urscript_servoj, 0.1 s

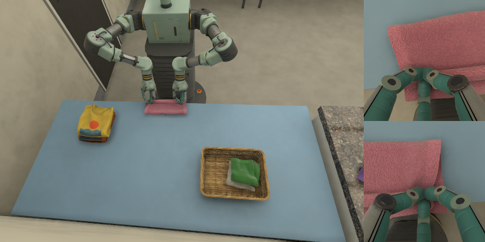R joints 109 21 -131 130 -149 76 41, 460 -104 825, 48 0 -88, -46 -86 -24, 3, tips 0 -8 147, 8 4 147, -10 5 144. L joints 103 24 -122 129 -151 85 23, 461 94 825, 48 -1 -88, 33 -93 18, 0, tips 0 4 147, 5 -4 148, -12 -7 146. Torso joints 280. Base. Camera 1168 228 1835, -49 -10 -87, -8 99 -7
servoj([1.9071, 0.3602, -2.2785, 2.2613, -2.5972, 1.3263, 0.7118]) # right
rq_move(250) # right
set_thumb([0.000, -0.008, 0.147]) # right
set_index([0.008, 0.004, 0.147]) # right
set_middle([-0.010, 0.005, 0.144]) # right
servoj([1.7908, 0.4131, -2.1221, 2.2482, -2.6432, 1.4846, 0.3993]) # left
rq_move(255) # left
set_thumb([0.000, 0.004, 0.147]) # left
set_index([0.005, -0.004, 0.148]) # left
set_middle([-0.012, -0.007, 0.146]) # left
set_torso([0.280])
set_base([0.000, 0.000, 0.0000])

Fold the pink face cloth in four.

servoj([1.9111, 0.3597, -2.2778, 2.2731, -2.6035, 1.3352, 0.7196]) # right
rq_move(182) # right
set_thumb([0.000, 0.024, 0.123]) # right
set_index([-0.031, -0.018, 0.108]) # right
set_middle([0.022, -0.013, 0.115]) # right
servoj([1.7945, 0.4128, -2.1224, 2.2600, -2.6488, 1.4930, 0.4065]) # left
rq_move(169) # left
set_thumb([0.000, -0.029, 0.122]) # left
set_index([-0.033, 0.019, 0.106]) # left
set_middle([0.026, 0.015, 0.112]) # left
set_base([0.003, 0.000, 0.0000])
